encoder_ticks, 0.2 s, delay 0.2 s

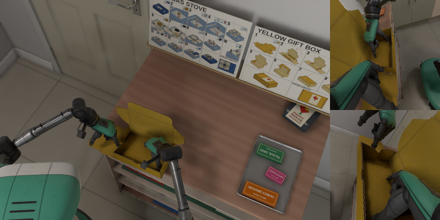R joints 38 33 -39 100 60 -70 -17, 488 -72 13, -8 4 -100, 55 84 -1, 69, tips 15 -10 123, 15 105 124, 6 44 75, -10 40 66, -22 39 60. L joints 42 40 -37 108 72 -86 -14, 433 111 63, -25 6 -97, -44 88 17, 69, tips 15 12 123, 15 -100 126, 6 -44 75, -10 -40 66, -22 -39 59. Torso joints 242. Base. Camera -6 -404 1437, 44 23 -87, 45 -89 -2
2476,2420,1610,3191,2725,1250,1856,69,15,-10,123,15,105,124,6,44,75,-10,40,66,-22,39,60,2520,2499,1626,3275,2862,1073,1888,69,15,12,123,15,-100,126,6,-44,75,-10,-40,66,-22,-39,59,242,0,0,2048

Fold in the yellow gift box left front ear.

2480,2416,1599,3176,2723,1238,1852,55,14,-8,123,18,91,128,6,44,75,-10,40,67,-21,40,60,2551,2433,1574,3275,2850,1031,1936,73,15,12,123,15,-110,122,6,-43,74,-10,-40,65,-21,-38,59,241,0,0,2048
